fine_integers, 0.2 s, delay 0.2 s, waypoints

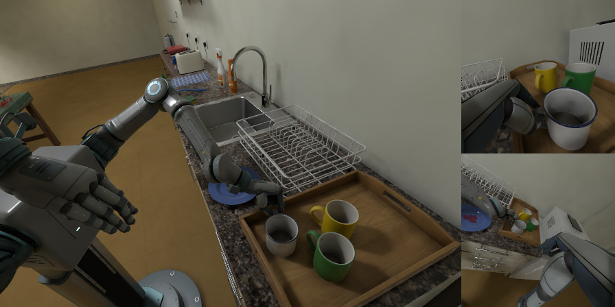R 353 -133 314, 0 1 -100, 100 4 0, 93, tips 15 -10 122, 21 103 119, 4 105 123, -13 105 119, -28 101 98. L 674 52 60, 32 -43 -84, -91 -39 -14, 0, tips 13 -42 121, 17 -53 120, 7 -33 70, -7 -29 65, -16 -31 56. Camera 633 -332 593, -15 78 -61, 99 11 -11
35339,-13298,31359,-21693,-22626,-16,9310,1484,-974,12204,2127,10340,11905,395,10508,12290,-1255,10538,11946,-2837,10150,9842,67416,5246,5963,23532,-16115,7836,0,1337,-4153,12084,1727,-5280,12007,679,-3251,6985,-743,-2884,6463,-1639,-3147,5598

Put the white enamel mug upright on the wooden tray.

35346,-13284,31361,-21695,-22629,-12,9310,1481,-970,12204,2128,10337,11907,393,10506,12291,-1256,10535,11947,-2838,10148,9843,67375,5635,5987,23526,-16121,7841,1144,1473,-2534,12184,1540,-7036,12264,680,-3443,7943,-816,-2982,7126,-1689,-3096,6256
